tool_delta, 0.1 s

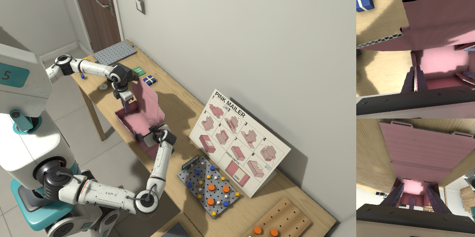R -169 1100 772, -48 64 60, -78 0 -63, 77. L -281 1085 911, -1 100 1, 63 2 -78, 9. Base. Camera 1125, 0 79 62, 100 0 0

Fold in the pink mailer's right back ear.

R507499489500500500492 L500500501502500500497 B500500500
